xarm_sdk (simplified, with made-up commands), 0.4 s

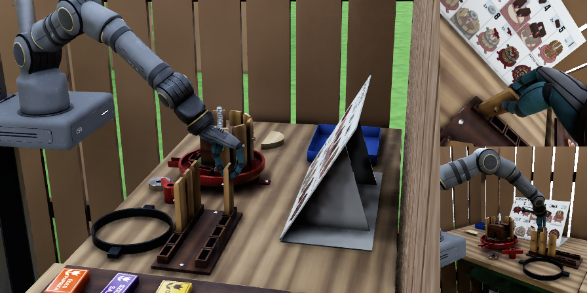R 624 -206 121, 1 -1 -100, 100 3 1, 7, tips 13 29 104, 20 50 105, 5 49 105. Base. Camera 979 -1475 670, -26 90 -35, 96 27 -4
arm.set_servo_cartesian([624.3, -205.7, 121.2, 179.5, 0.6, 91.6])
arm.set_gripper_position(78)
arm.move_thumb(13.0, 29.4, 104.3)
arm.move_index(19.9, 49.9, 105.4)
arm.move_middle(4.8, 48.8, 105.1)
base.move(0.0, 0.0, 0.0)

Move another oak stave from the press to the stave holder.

arm.set_servo_cartesian([624.3, -205.7, 121.5, 179.5, 0.6, 91.6])
arm.set_gripper_position(101)
arm.move_thumb(13.0, 28.3, 104.3)
arm.move_index(19.8, 51.0, 105.3)
arm.move_middle(4.9, 49.9, 105.1)
base.move(0.1, 0.1, 0.0)
